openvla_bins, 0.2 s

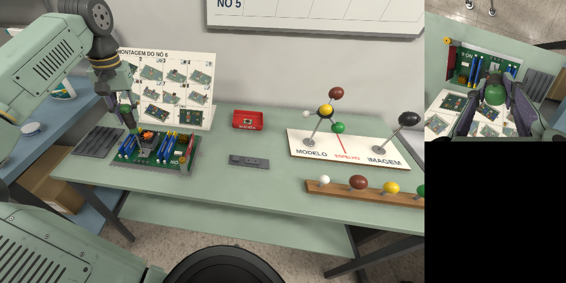R -248 -77 537, -1 70 72, -99 8 -8, 31. Base. Head 9 46. Camera 529, 0 -70 -72

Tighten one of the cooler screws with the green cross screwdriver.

128 128 128 128 129 128 46 128 128 128 128 128
